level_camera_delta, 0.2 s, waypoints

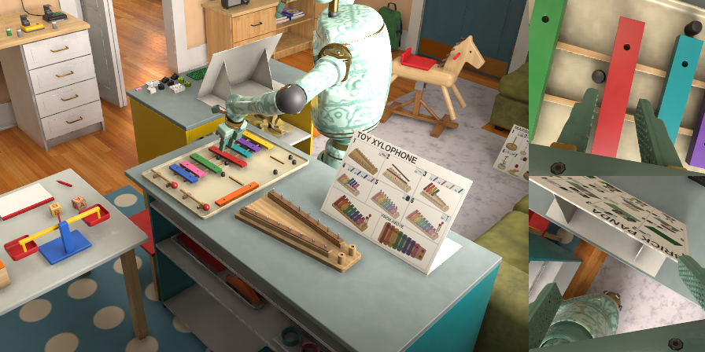R 64 744 2485, -41 91 5, 10 -1 99, 110. L -144 1062 1825, -26 93 24, 69 0 72, 36. Base. Camera 1127, 0 55 84, 100 0 0

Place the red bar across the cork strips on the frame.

R500499500500500500500 L500516500499500498500 B500500500
